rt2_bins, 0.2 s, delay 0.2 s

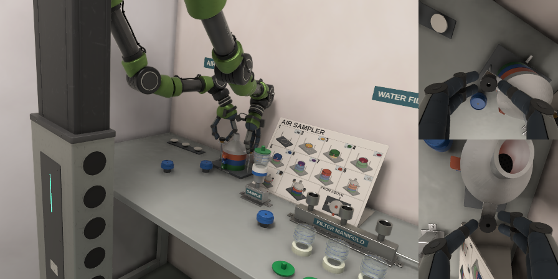R 618 -71 126, 7 2 -100, 96 27 7, 30, tips 0 -24 146, 12 23 147, -12 23 147. L 620 89 130, -3 6 -100, 44 -90 -7, 30, tips 0 24 146, 12 -23 147, -12 -23 147. Base. Camera -529 -871 582, 71 64 -30, 69 -72 9

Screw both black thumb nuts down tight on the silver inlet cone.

0 128 128 128 128 128 203 194 128 128 128 128 128 128 128 128 128 128 128 126 128 127 177 195 128 128 128 128 128 128 128 128 128 128 128 128
